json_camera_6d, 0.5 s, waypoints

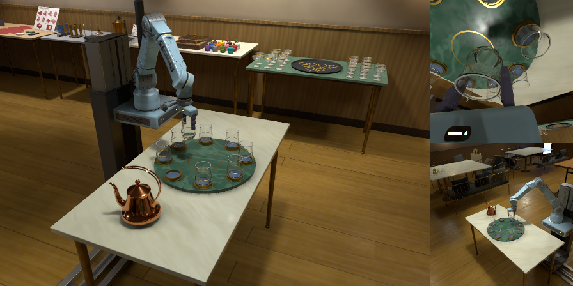R -136 -96 1549, 0 88 47, -60 -38 70, 62. Base. Camera 827, 0 -88 -47
{"arm": {"position": [-0.136, -0.096, 1.549], "rotation": [-0.797, 0.284, -0.533, -0.604, -0.379, 0.701], "gripper": 0.062}, "base": [0.000, 0.000, 0.000]}

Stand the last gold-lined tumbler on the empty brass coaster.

{"arm": {"position": [-0.185, 0.017, 1.436], "rotation": [-0.797, 0.283, -0.533, -0.604, -0.375, 0.704], "gripper": 0.052}, "base": [0.000, 0.000, 0.000]}
